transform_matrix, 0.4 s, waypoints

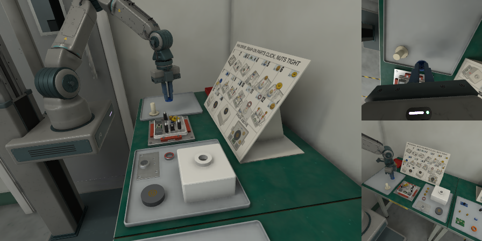R 455 41 80, 1 0 -100, 94 33 1, 12. Base. Camera 447 -750 376, 6 88 -47, 99 -11 -9
matrix: -0.328 0.945 0.008 0.455 0.945 0.328 -0.001 0.041 -0.004 0.007 -1.000 0.080; gripper: 0.012
base: 0.000 0.000 0.000

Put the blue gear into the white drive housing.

matrix: -0.328 0.945 0.005 0.467 0.945 0.328 -0.003 -0.064 -0.005 0.004 -1.000 0.107; gripper: 0.000
